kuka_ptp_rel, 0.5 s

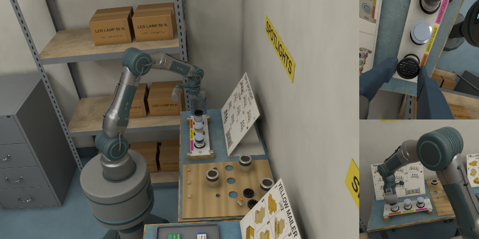R joints -36 26 101 2 57 -53, 446 318 122, -8 -1 -100, -100 4 8, 49. Torso joints 101. Base. Camera 389 -1159 1183, -2 80 -60, 99 -5 -10

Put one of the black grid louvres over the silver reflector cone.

PTP_REL {A1 -0.85, A2 0.50, A3 -0.36, A4 0.09, A5 -0.19, A6 0.78}
GRIP(43.5)
